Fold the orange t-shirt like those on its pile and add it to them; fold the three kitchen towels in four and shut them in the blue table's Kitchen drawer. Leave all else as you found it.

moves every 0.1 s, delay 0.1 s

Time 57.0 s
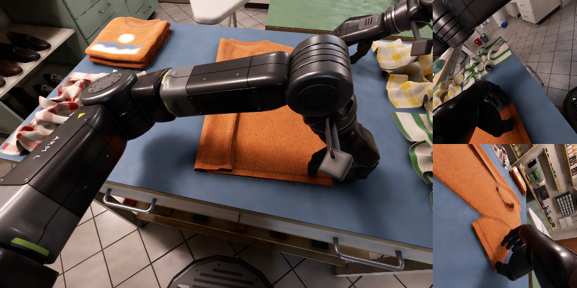C556 R581591377506595531405496531035t514522624i521572626m504572625r488573622l473575609e602549281 L550592292494600501401494515037t515480624i521428625m504428625r487426622l472424609e456565312 E509546

R500501499
Ri500499500m500499500r500498500l500498500 Lt500499500m500499500r500502500l500502500
R499500499t501505499i500497499m500498499r500493500l500493500 L498504500t500495499i500501500m500501500r500506500l500507500
Rt501509499i500494499m500497499 Lt501491499i500503500m500502500
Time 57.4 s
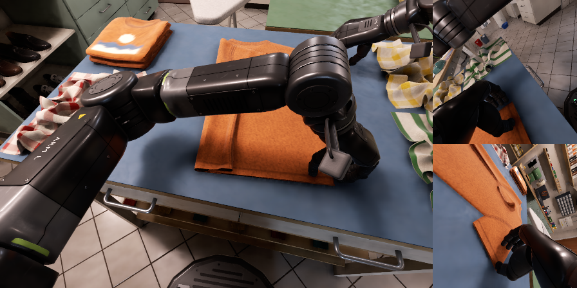C556 R581591377506595531405496531034t514522624i521572625m504571625r488570622l473572609e602549282 L550592292495600501401495515035t515479624i521429625m504428625r487429622l472427609e456565312 E509546

R498500499t501511498i500494499 L497504501t501489498i500504500m500503500
R497500499t501509498i500495499m500498499 L496504501t500495499i500503500m500502500r500502500
R497499500t501506499i500496500m500497500r500498500l500498500 L494504501t500494499i500505500m500503500r500502500l500502500
R497499500t501504500i500496500r500498500l500497500 L494504501501500501500t500499500i499505500r500503500
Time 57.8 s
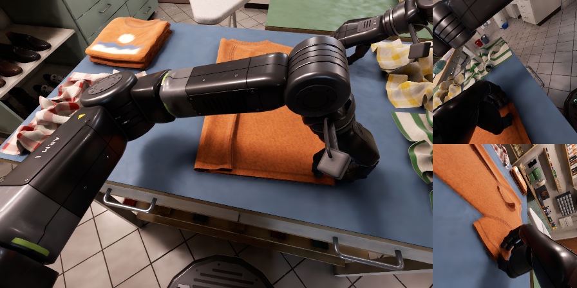C556 R580592377506595531405496531018t515534622i521566624m504568624r488565621l473568609e601550282 L549592292495600501401495515024t516469623i521429625m504431625r487433622l472431609e455565312 E509546

R497499500m500497500r500498500 L493504501t500496499i499507499m500502499l500502500
R496499500t500503499i500496499m500497499r500497500l500497500 L494504501t500496499i500507499m500503500r500503500l501502500
Rt500504499i500496499m500496500r500497500l500497500 L494504501t500496499i500507499
R497499500r500497500 L494504500t500497500m500502500l500502500
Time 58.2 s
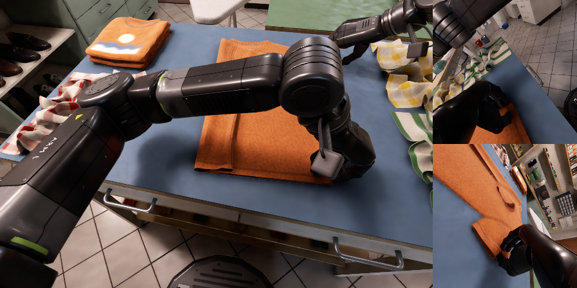C556 R579592378506595531405496531011t516537622i521562624m504564624r488562622l473564609e601550282 L548592292495600501401495515016t516465622i521434624m504434625r487436622l473434609e454565312 E509546

R497499500l500498500 L494503500500500501500t500497500i500504500m500502500r500502500l500502500
R496499500t500502500i500498500m500498500r500498500l500498500 L494503500i500504500m500502500l500502500
R496499500i500498500r500498500 L494503500500500500500t500498500m500502500r500502500l500503500
R496499500t500502500i500498500l500498500 L493503500t500498499i500505499m500503499r500503500l500503500
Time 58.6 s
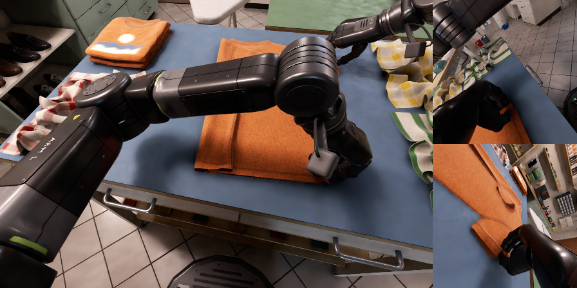C556 R579592378506595531405496531005t516540622i521559624m504561624r488559622l472561609e601550282 L547592292496600501401496515010t516462622i521437625m504436625r488438622l473436609e452566312 E509546

R496499500t500502500i500498500m500498500r500498500l500498500 L493503501t500498499
R496499500 L494503501500500500500t500498500m500502500
R496499500t500503499i500499500r500498500l500498500 L494502500l500501500
R496499500i500498500m500498499r500498500 L494502500
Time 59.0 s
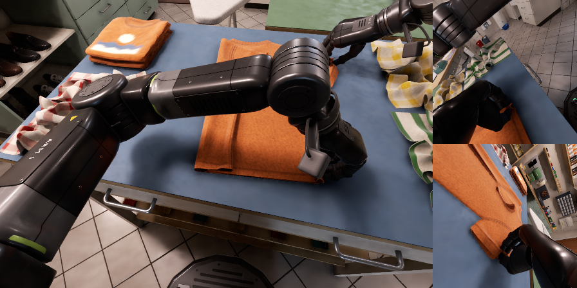C556 R578592378506595531405496531003t516540622i521557624m504560625r488557622l472559609e600550282 L545592293497600500401497515005t516460622i521440624m504439624r488441622l472439609e450567312 E509546

R496499500 L495502500501500500500t500498500i500503500m500501500r500502500l500502500
Rl500499500 L495502500m500502500
R498499500t500503499r500499500 L496502500500500500500
Rm500498500 Lt500498500i500503500m500502500r500502500l500502500
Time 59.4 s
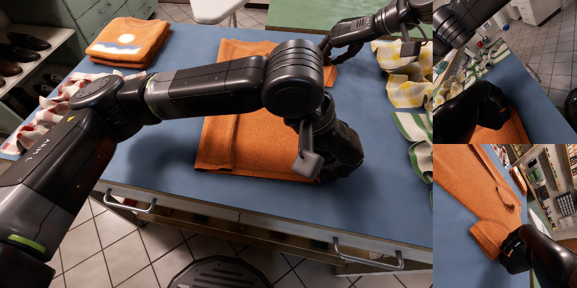C556 R577592379506595531405496531002t516540622i521556624m504559624r488556622l472558609e600550283 L544592293498600501401498516003t516459622i521441624m504440624r488442622l472441609e449567312 E509546

L497502500500500500500m500502500
Rt500504499 Li500503499
Ri500498500l500499500 Lt500497499i500504499m500502500r500502500l500502500
R498499499
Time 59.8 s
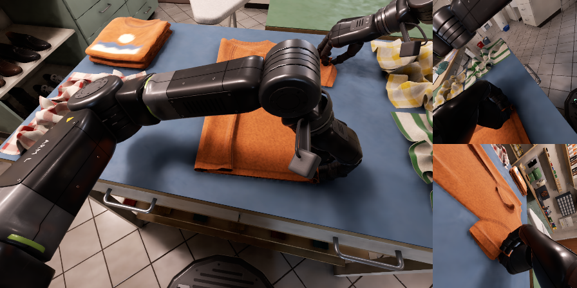C556 R577592379506595531405496531001t516540622i521556624m504558624r488555622l472557609e600550283 L544592293498600500401498516001t516458622i521442624m504442624r487444622l472443609e449567312 E509546

Rt500504499r500499500 L498502500
Rt500505499i500498499m501498500 Lt500496499i499504499m500502499
Rl500499500
Ri500497499r500499500 Lr500501500
Rt500505498m500498499 Li500504499m500502500l500501500
Rr500499500l500499500
hold
Rm500499500 Li500505499
R499497499 L498501500t500495498m500502499r500501499
R498492499 L497498500500499500500
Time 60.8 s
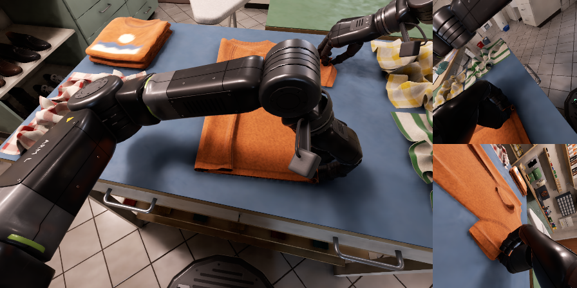C556 R577592379506595531405496531000t516541622i521556624m504556624r488553622l472555609e600550283 L544592293498600500401498516001t516458622i521443625m504443625r487446622l472445609e449567312 E509546

R497488499501500499500e500491500 L497496500
R497485499 L497493500500500499500
R498485499502501498500 L498491499
R497485498 L499491499500500499500
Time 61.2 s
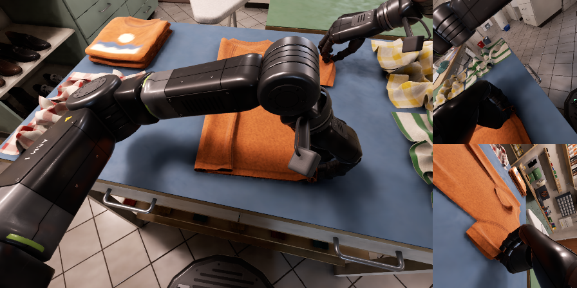C556 R576588378507595531405496531000t516541622i521556624m504556624r488553622l472555609e600546282 L544590293499600500401499515001t516459622i521443625m504443625r487447621l472445609e448566312 E509546

R497486499502500499500 L499492499500500499500
R497486499501500499500 L498492499
R497489499501500499500 L498493500500500499500
hold
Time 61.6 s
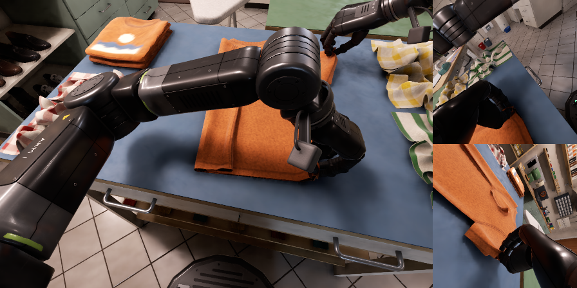C556 R576583379508594533405497532000t516541622i521556624m504556624r488553622l472555609e601544282 L543588293500600500401500515001t516459622i521443625m504443625r487447621l472445609e448565312 E509546

hold
hold
hold
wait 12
Le497491501
